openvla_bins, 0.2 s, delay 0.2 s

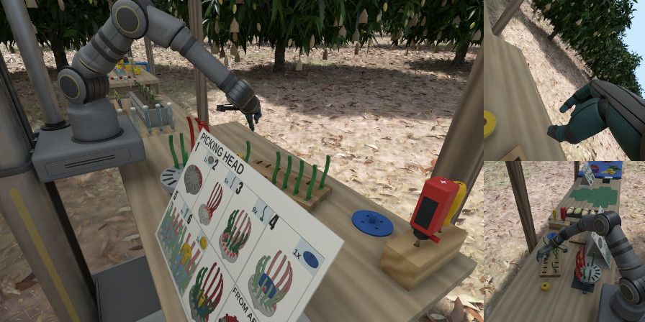R 45 -128 920, 12 70 70, 36 -69 63, 15, tips 13 20 105, 12 59 105, 6 37 62. Base. Camera 479, 0 -89 -46

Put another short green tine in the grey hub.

128 127 129 128 128 128 47 128 128 128 128 128 128 128 128 128 125 114 128
